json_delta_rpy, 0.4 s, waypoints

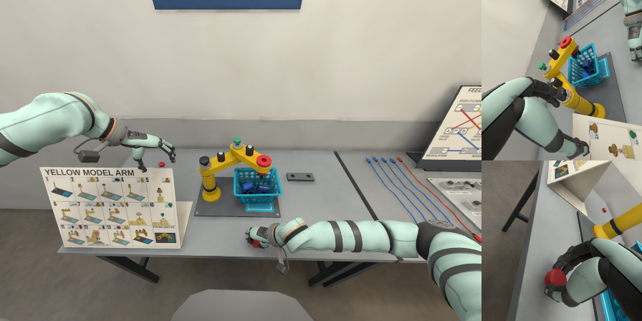R 319 -46 27, 0 0 -100, 50 87 0, 22, tips 13 23 104, 20 57 105, 6 59 105. L 431 248 307, 0 0 -100, -57 82 0, 64, tips 13 -1 104, 20 -78 106, 5 -78 106. Base. Head 2 40. Camera 114 3 632, 72 2 -70, 3 -100 0

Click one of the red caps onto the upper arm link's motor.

{"right": {"position": {"x": 36.5, "y": 25.0, "z": 68.6}, "rotation": {"roll": 0.3, "pitch": 0.0, "yaw": -3.8}, "grip": 0.08, "thumb": {"thumb_x": 1.1, "thumb_y": 20.4, "thumb_z": -7.3}, "index": {"index_x": -1.1, "index_y": -10.7, "index_z": -2.9}, "middle": {"middle_x": -1.1, "middle_y": -12.3, "middle_z": -4.5}}, "left": {"position": {"x": 0.0, "y": 0.2, "z": 0.0}, "thumb": {"thumb_x": 0.0, "thumb_y": 0.4, "thumb_z": 0.0}, "index": {"index_x": 0.0, "index_y": -0.3, "index_z": 0.1}, "middle": {"middle_x": 0.0, "middle_y": -0.6, "middle_z": -0.1}}}
